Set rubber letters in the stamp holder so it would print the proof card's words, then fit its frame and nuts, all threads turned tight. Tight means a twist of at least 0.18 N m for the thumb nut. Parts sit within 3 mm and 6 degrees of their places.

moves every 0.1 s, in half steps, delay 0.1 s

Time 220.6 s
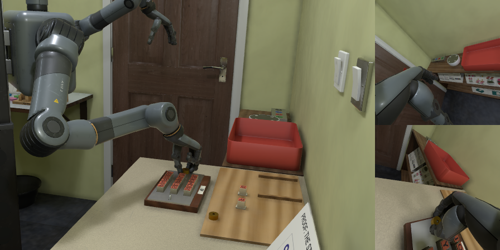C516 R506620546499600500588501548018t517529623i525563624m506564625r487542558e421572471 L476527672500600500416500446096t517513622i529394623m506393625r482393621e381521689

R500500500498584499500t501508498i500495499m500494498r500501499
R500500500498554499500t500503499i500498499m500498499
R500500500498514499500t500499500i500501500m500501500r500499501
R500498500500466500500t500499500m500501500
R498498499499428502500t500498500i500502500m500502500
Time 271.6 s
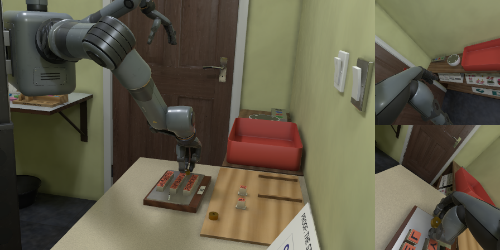C516 R506620546501600500527500596034t517521623i526571625m506571625r487540565e463514466 L476527672500600500416500446096t517513622i529394623m506393625r482393621e381521689

R498500499499466502500t500501500
R496500501499464502500r500500501
R497498501500460500500
R499498502500452500500
R499500502499442502500
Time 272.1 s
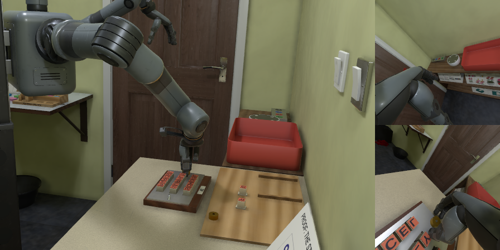C516 R506620546501600500490500600033t517522623i526572625m506571625r487540567e465518468 L476526672500600500416500446096t517513622i529394623m506393625r482393621e381521689

R500500500499426502500
R501500498497410501500
R503500499498396499500
R502500501498408499500
R500500500497448501500
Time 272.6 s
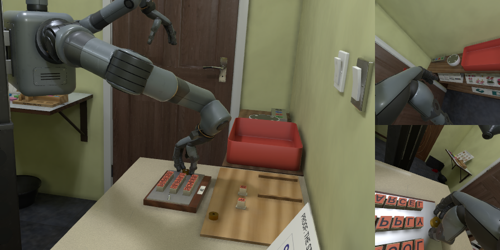C516 R506620546501600501421500561033t517522623i526572625m506571625r487540567e472535476 L476527672500600500416500446096t517513622i529394623m506393625r482393621e381521689

hold
R499500497
hold
hold
R502502501t500501500i500498500m500498500
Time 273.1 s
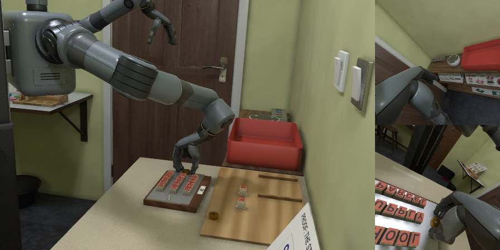C516 R506620546500600500417500555033t517522623i526572625m506571625r487540567e473537477 L476526672500600500416500446096t517513622i529394623m506393625r482393621e381521689

R500502500500502500500t500505500i499494500m500494500
R501502498500504500500
R501500498t500504500i499494500m500494500
R500500500500504500500t500504500i499494500m500494500
R500500500500510500500i499494499m500499499e499488496
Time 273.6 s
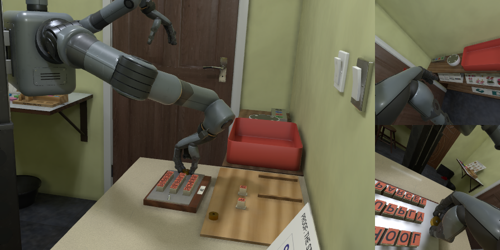C516 R506620546500600500418500558021t517527624i525565625m506565625r487540567e473536477 L476526672500600500416500446096t517513622i529394623m506393625r482393621e381521689

R501500498501542498500t500500499i500498499m500498499
R500502500501576498500t501505499i500497499m500496498r500500499
R500500500501590498500t501510498i500495499m500493498r500500497
R500500500503588499500t501513497i500495498m500492497
R500500500503574499500i500495498r500500497
